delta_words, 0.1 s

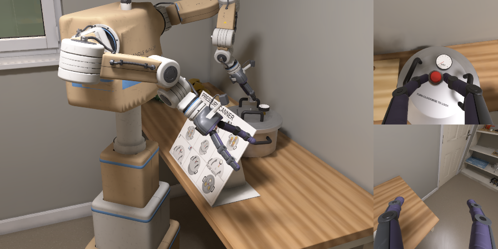R 150 471 897, 76 57 -32, -40 2 -92, 126, tips 0 -75 146, 0 74 147. L 282 571 1599, 55 82 16, 28 0 -96, 24, tips 0 21 146, 0 -20 146. Base. Camera 801, 1 40 91, 100 -1 0

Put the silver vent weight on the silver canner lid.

R right 0 tipaway 0t500500500i500500500 L left 2 down 16 near 5 tipaway 0 close 15t500489497i500516495 B500500500
